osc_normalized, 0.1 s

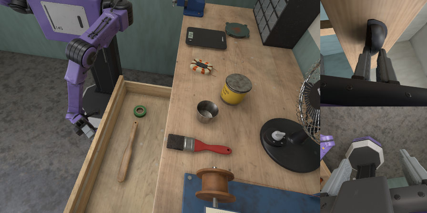R 482 -199 1027, 0 0 -100, 0 -100 0, 94. L 574 229 757, 61 74 30, 0 -38 93, 16. Camera 886 530 1476, -59 -5 -81, -15 99 5

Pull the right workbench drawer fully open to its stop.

[-0.001, -0.002, 0.001, 0.000, 0.000, 0.000, -1.00, -0.001, -0.073, 0.000, 0.000, 0.000, 0.000, 1.00]
